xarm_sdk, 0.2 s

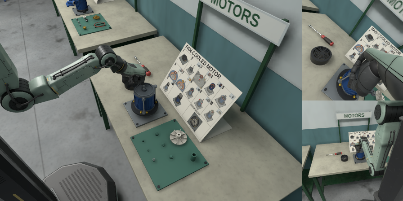R 530 -80 140, 0 0 -100, 99 -16 0, 0, tips 22 44 129, 24 67 131, 8 54 76, -13 52 67. Base. Camera 77 -704 835, 46 51 -72, 74 -67 0
arm.set_servo_cartesian([530.5, -80.1, 140.3, -179.9, -0.1, 80.9])
arm.set_gripper_position(0)
arm.move_thumb(21.7, 44.3, 129.2)
arm.move_index(24.4, 67.1, 131.4)
arm.move_middle(8.4, 53.5, 75.9)
arm.move_ring(-13.5, 51.5, 67.4)
base.move(0.0, 0.0, 0.0)

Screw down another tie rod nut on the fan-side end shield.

arm.set_servo_cartesian([530.4, -78.7, 140.2, -179.9, -0.1, 81.9])
arm.set_gripper_position(2)
arm.move_thumb(20.7, 44.3, 129.2)
arm.move_index(24.4, 66.1, 131.4)
arm.move_middle(8.4, 53.5, 76.9)
arm.move_ring(-13.5, 50.5, 68.4)
